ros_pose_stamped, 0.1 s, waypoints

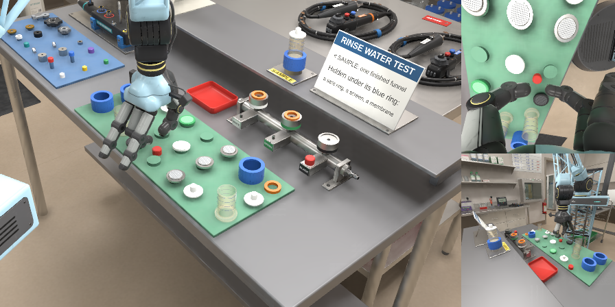R 614 -40 905, 0 0 -100, -97 23 0, 25, tips 0 -25 158, 30 123 158, 0 23 160, -30 125 157. Camera -231 -595 1626, 73 32 -60, 42 -91 4
pose: {position: {x: 0.6144, y: -0.0402, z: 0.9046}, orientation: {x: -0.621, y: 0.784, z: 0.000, w: 0.002}}
gripper: {position: 0.0246}
thumb: {thumb_x: 0.0000, thumb_y: -0.0252, thumb_z: 0.1579}
index: {index_x: 0.0303, index_y: 0.1232, index_z: 0.1584}
middle: {middle_x: 0.0000, middle_y: 0.0227, middle_z: 0.1601}
ring: {ring_x: -0.0303, ring_y: 0.1247, ring_z: 0.1570}

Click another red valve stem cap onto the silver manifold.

pose: {position: {x: 0.6147, y: -0.0397, z: 0.8992}, orientation: {x: -0.624, y: 0.782, z: -0.001, w: 0.002}}
gripper: {position: 0.0250}
thumb: {thumb_x: 0.0000, thumb_y: -0.0258, thumb_z: 0.1579}
index: {index_x: 0.0303, index_y: 0.1256, index_z: 0.1567}
middle: {middle_x: 0.0000, middle_y: 0.0222, middle_z: 0.1600}
ring: {ring_x: -0.0303, ring_y: 0.1240, ring_z: 0.1579}
